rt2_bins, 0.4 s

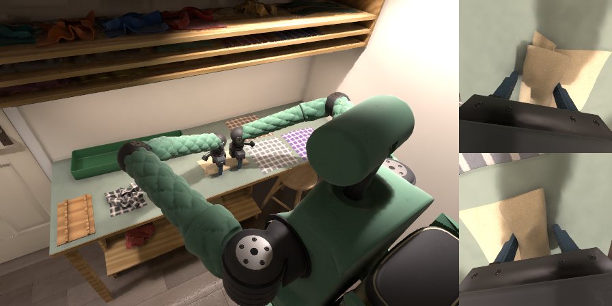R 762 -188 15, 0 0 -100, -100 9 0, 68. L 775 -68 15, 1 0 -100, 100 -9 1, 68. Base. Camera -77 426 1045, 61 -41 -68, -52 -85 4

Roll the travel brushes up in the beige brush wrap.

0 127 128 129 128 128 128 108 127 128 128 128 128 128 108 128 128 128
